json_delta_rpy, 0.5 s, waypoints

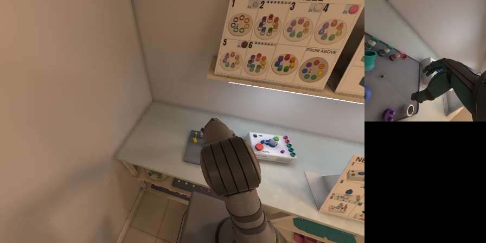R 452 68 125, -13 -24 -96, 85 -53 1, 57, tips 13 5 105, 20 74 105, 6 74 105. Base. Head 17 49. Camera 14 182 734, 63 19 -75, 29 -96 0

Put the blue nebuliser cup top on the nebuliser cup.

{"arm": {"position": {"x": -36.6, "y": 82.6, "z": -50.4}, "rotation": {"roll": -3.0, "pitch": 2.8, "yaw": 2.0}, "grip": 0.71, "thumb": {"thumb_x": -0.2, "thumb_y": -0.5, "thumb_z": 0.2}, "index": {"index_x": -0.1, "index_y": -0.2, "index_z": 0.0}, "middle": {"middle_x": 0.0, "middle_y": 0.2, "middle_z": 0.0}}, "base": {"forward": 0.0, "left": 0.2, "turn_left": 0.0}}
